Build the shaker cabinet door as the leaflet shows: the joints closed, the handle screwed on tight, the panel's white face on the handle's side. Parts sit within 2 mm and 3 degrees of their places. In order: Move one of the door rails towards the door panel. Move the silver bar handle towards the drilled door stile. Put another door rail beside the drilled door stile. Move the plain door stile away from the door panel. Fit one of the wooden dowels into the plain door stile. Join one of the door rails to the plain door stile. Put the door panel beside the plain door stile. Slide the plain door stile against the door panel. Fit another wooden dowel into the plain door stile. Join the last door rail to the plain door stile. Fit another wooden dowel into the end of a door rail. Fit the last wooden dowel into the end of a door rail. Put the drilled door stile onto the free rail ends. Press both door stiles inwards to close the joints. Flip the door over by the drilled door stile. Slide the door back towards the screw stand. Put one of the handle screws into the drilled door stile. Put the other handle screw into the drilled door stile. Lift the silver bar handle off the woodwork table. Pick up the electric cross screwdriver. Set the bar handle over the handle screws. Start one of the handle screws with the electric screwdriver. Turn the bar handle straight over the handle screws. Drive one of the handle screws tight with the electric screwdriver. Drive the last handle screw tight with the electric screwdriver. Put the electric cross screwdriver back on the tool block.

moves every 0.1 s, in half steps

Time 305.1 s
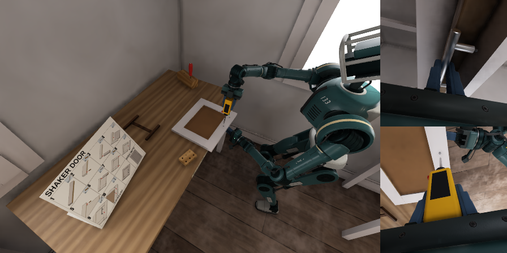C549 R556683444489597480587500451042e621652496 L562741460436496577503400498011e614709352

L502492501
hold
L501496498
hold
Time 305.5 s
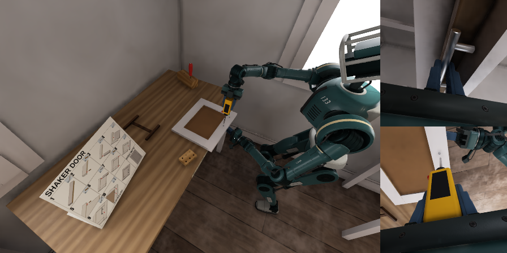C549 R556683444489597480587500451042e621652496 L562740459436497577503400498011e615709352

hold
L500498500500500500500
hold
hold
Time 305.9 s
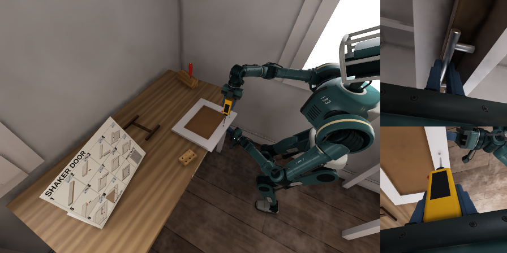C549 R556683444489597480587500451042e621652496 L562740459436497577503400498011e615709352

hold
R502506505
R504512508
R504516508
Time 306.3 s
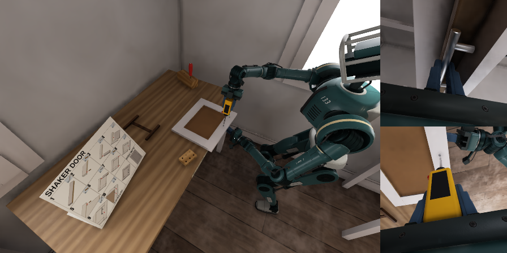C549 R556685445489597480587500451042e621653496 L562740459436497577503400498011e615709352

R502512505
R501508503
R500506500
R500504500
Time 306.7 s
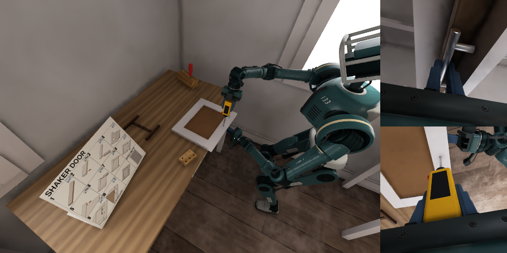C549 R556687446489597480587500451042e622655497 L562740459436497577503400498011e615709352

R500504500
R500504500
R502504501
hold
